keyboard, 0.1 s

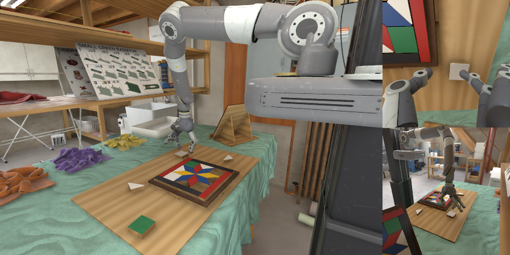R -42 385 1002, -2 100 2, -77 -2 64, 64, tips 0 -45 176, 30 122 160, 0 43 178, -30 124 157. Base. Camera 1259, 0 26 97, 100 2 0

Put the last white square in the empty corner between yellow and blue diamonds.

> a6 f3 w11
